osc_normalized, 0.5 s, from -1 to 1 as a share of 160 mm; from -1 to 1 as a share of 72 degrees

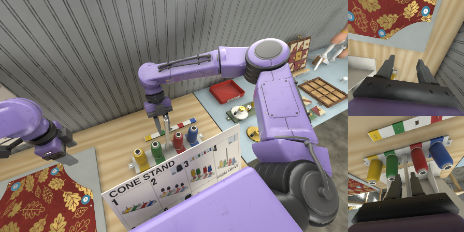R 402 -119 142, -51 2 -86, -6 -100 1, 26. L 430 208 172, 0 0 -100, 100 0 0, 59. Base. Head -25 54. Camera 117 -31 636, 53 -25 -81, -42 -91 0

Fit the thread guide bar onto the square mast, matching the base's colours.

[0.127, -0.067, 0.015, -0.033, -0.088, -0.260, 0.45, 0.000, 0.000, 0.000, 0.000, 0.000, 0.000, -0.26, 0.000, 0.000, 0.000, 0.000, 0.000]
